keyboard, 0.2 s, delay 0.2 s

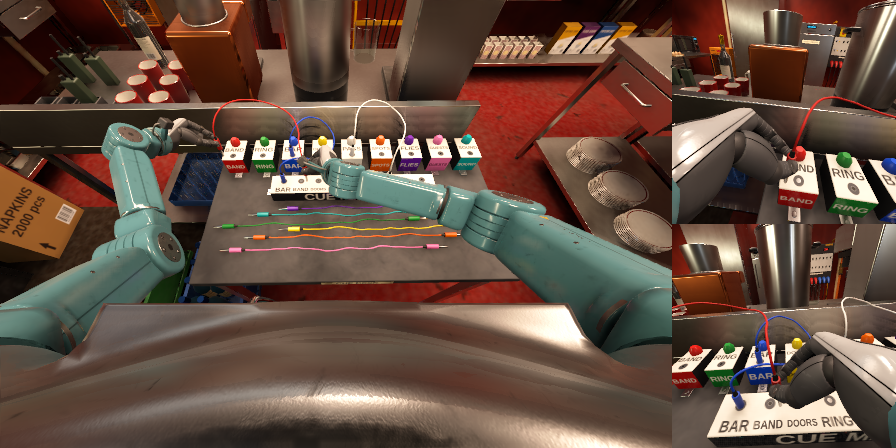R -84 494 445, -67 71 23, 32 -1 95, 3, tips 15 34 124, 16 58 126, 7 45 65. L -365 475 534, 63 71 31, 44 0 -90, 2, tips 15 -35 124, 16 -60 125, 7 -45 65. Base. Head 0 62. Camera 612, 0 88 47, 100 0 0

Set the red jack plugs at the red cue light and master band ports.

R> a7 f2 w2 i1 j1 x3 L> d7 f1 w3 i2 l2 x2
